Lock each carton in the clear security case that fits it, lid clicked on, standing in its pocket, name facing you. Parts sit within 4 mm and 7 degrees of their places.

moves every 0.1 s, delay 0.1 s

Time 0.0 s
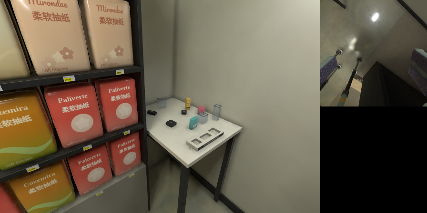C525 R601572292506599509597497474120e584555209 E535525

hold
B502501500
B508505500
B517510500
B525516500
B533521500
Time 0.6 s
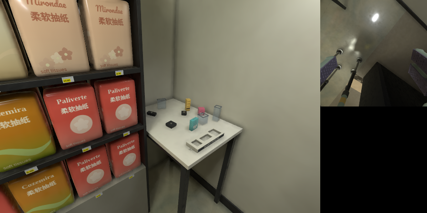C525 R601572292506599509597497474120e584555209 E535525

B540525500
B545528499
B551532499
B555534500
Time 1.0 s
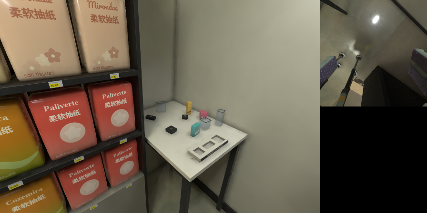C525 R601572292506599509597497474120e584555209 E535525

B558536500
B559536500
B560537499
B560537499
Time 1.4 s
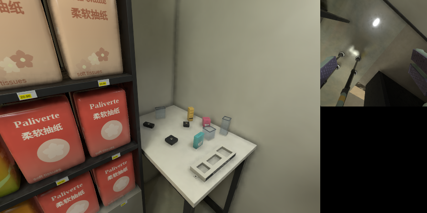C525 R601572292506599509597497474120e584555209 E535525

B557536500
B554534500
B550531500
B546528499
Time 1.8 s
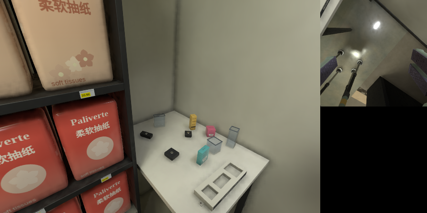C525 R601572292506599509597497474120e585555209 E535525

B540525500
B533521500
B526516500
B518511500
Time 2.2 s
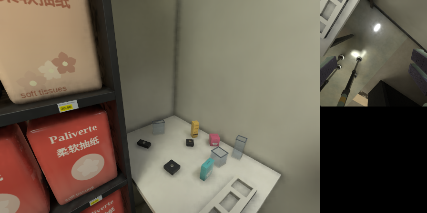C525 R601572292506599508597497474120e585555210 E535525

B509505500
hold
hold
hold
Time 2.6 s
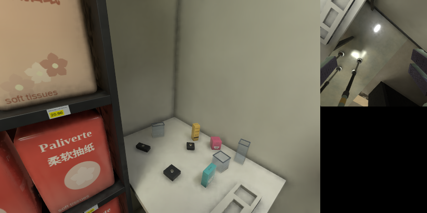C525 R601572292506599509597497474120e584555209 E535525

hold
hold
hold
E497503
E483521
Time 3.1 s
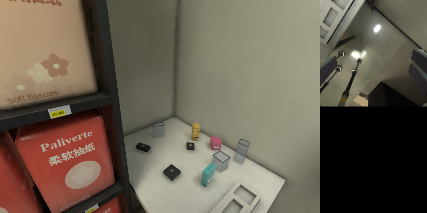C525 R601572292506599509597497474120e584555209 E535525

E460547
E441570
E436575
E453556
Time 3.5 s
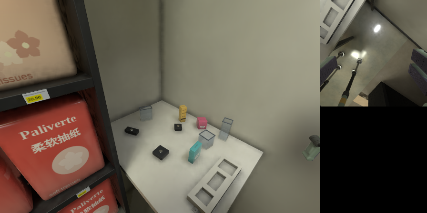C538 R586567311504599510600497494120e586550226 E523538

hold
hold
hold
hold
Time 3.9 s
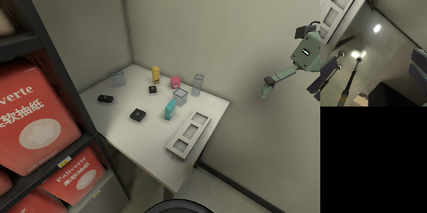C545 R578564319503599510600497502120e586547234 E518544

hold
hold
R493505508500500500460
R486510518500500500460
R478517529500500500460
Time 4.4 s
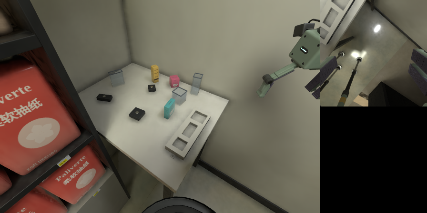C545 R576566322503599510600497503117e586547237 E518545

R473521536501501500460
R470523539503505500465
R470522539504509500500
R468523540506511500500
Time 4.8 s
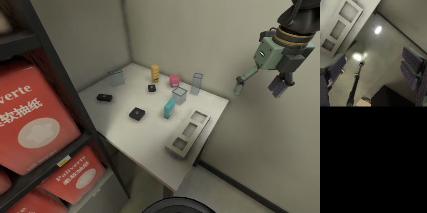C545 R565574336504599512600497498088e586546250 E518545

R469523540507513500500
R469523541508515500500e498507533
R470522540509515500500e499514537
R469523541509516499500e496512539
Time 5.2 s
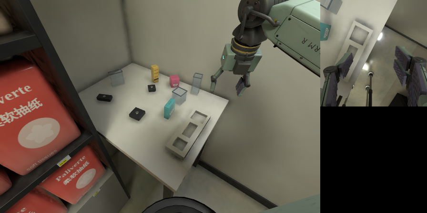C545 R552584353507598519598497478075e585548264 E518545

R469523541509516498500e493514543
R469522541509516498500e488511544
R470522541508516498500e483504542
R471522541508516497500e478499542
